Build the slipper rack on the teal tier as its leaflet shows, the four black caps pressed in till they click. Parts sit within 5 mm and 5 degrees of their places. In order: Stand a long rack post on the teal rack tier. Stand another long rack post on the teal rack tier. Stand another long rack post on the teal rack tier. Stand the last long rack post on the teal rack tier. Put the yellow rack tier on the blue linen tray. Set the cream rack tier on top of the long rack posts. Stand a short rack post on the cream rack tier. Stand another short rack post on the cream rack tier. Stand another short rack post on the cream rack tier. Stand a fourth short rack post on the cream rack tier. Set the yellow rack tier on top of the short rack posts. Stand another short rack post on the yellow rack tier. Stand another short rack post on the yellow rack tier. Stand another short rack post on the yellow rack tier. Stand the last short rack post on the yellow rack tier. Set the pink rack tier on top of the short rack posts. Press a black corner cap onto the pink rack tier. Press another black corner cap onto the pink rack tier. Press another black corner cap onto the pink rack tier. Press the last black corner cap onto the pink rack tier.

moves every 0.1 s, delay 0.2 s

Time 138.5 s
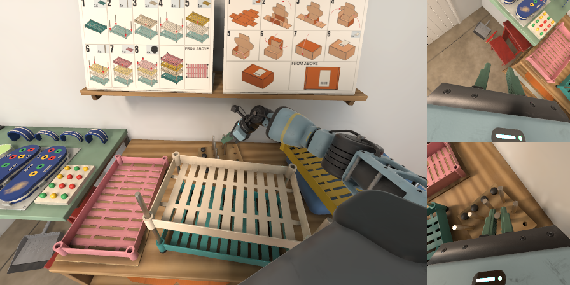C540 R512626406437573526538500593011e582574325 L357577238469580551586500552035e396508140 E473540

R502493462501500503500
R497487458e534487488
R492481459499499499500
R488477465498500497500
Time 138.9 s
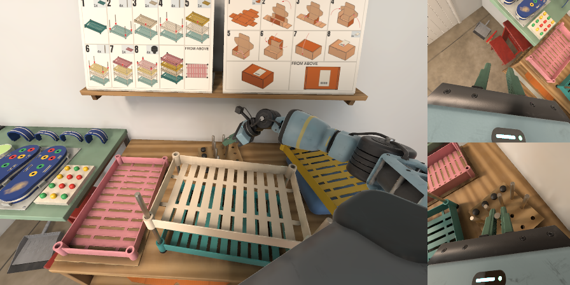C540 R513622395434570528538499592011e597573319 L357577238469580551586500552035e396508140 E473540

R485475471498500497500
R481472477498500497500
R477471481
R471468485499500499500
